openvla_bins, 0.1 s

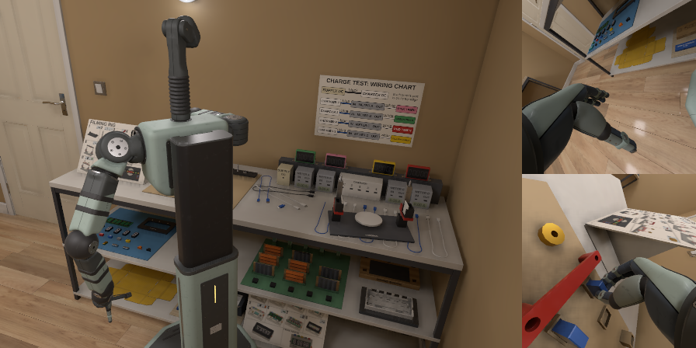R -498 -9 1961, 6 76 65, -95 -16 27, 7, tips 13 28 104, 19 47 106, 7 47 105, -8 34 52. L -602 538 1444, -2 91 42, 56 36 -75, 81, tips 13 10 103, 18 -89 104, 3 -90 105, -11 -90 102. Base. Camera 1620, 3 -92 -40

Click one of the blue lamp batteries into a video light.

128 128 128 128 128 128 0 128 128 128 128 128 128 128 128 128 128 128 127 128 128 128 128 128 128 255 128 128 128 128 128 128 128 128 128 128 128 128 128 128 128
